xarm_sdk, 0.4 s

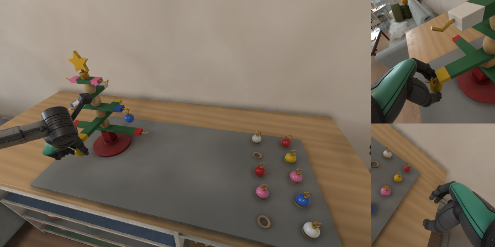R 519 -359 185, 0 1 -100, 100 0 0, 48, tips 15 15 124, 24 78 126, 6 78 125, -10 40 66, -22 39 59. L 441 469 117, 29 0 -96, -1 -100 0, 29, tips 14 -24 125, 24 -68 125, 7 -68 126, -10 -42 57, -22 -42 51. Base. Head 14 30. Camera 155 22 523, 76 21 -62, 24 -97 -4
right.set_servo_cartesian([519.2, -359.5, 185.2, 179.9, -0.3, 89.8])
right.set_gripper_position(427)
right.move_thumb(14.7, 14.9, 124.4)
right.move_index(24.3, 78.3, 125.8)
right.move_middle(6.3, 78.0, 125.3)
right.move_ring(-9.7, 40.2, 66.0)
right.move_little(-21.7, 38.8, 59.3)
left.set_servo_cartesian([441.2, 469.0, 117.4, -179.8, -17.0, -0.7])
left.set_gripper_position(255)
left.move_thumb(14.4, -23.9, 125.0)
left.move_index(24.0, -67.5, 125.5)
left.move_middle(6.7, -67.9, 125.5)
left.move_ring(-9.9, -42.4, 56.7)
left.move_little(-21.7, -41.6, 51.4)
base.move(0.0, 0.0, 0.0)
head.move(14.3, 29.9)

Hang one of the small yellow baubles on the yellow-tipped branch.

right.set_servo_cartesian([519.3, -359.6, 185.2, 179.9, -0.3, 89.8])
right.set_gripper_position(428)
right.move_thumb(14.8, 14.7, 124.4)
right.move_index(24.2, 78.8, 125.8)
right.move_ring(-9.7, 40.1, 66.0)
right.move_little(-21.5, 38.8, 59.3)
left.set_servo_cartesian([433.5, 468.2, 123.1, -179.8, -17.0, -0.7])
left.set_gripper_position(346)
left.move_thumb(14.4, -17.9, 124.8)
left.move_index(24.1, -73.5, 125.4)
left.move_middle(6.7, -73.8, 125.5)
left.move_ring(-9.9, -42.4, 57.7)
left.move_little(-21.2, -41.2, 51.6)
base.move(-0.1, 0.0, 0.0)
head.move(14.2, 29.9)
